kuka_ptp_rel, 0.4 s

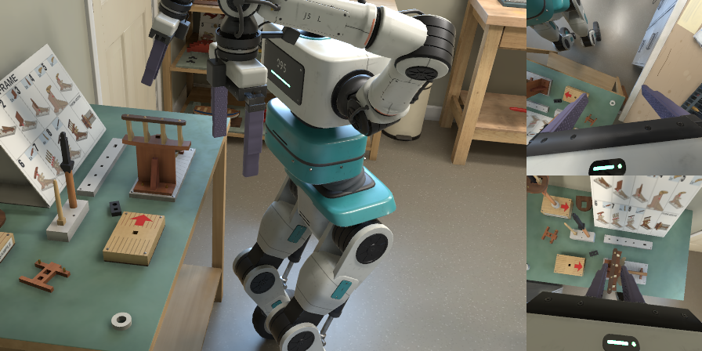R joints 132 30 -98 107 -71 98 104, 425 -135 318, 30 -17 -94, -51 -86 0, 31. L joints -18 136 37 87 133 -101 24, 408 345 379, 0 0 -100, 0 100 0, 128. Torso joints 326. Base. Camera 742 1129 864, -38 -76 -53, -91 42 6

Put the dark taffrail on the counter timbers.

R: PTP_REL {A1 1.34, A2 -0.21, A3 -0.49, A4 -1.01, A5 1.16, A6 -0.03, A7 -0.98}
R: GRIP(105.5)
L: PTP_REL {A1 0.07, A2 -0.04, A3 0.00, A4 0.01, A5 0.00, A6 -0.05, A7 -0.01}
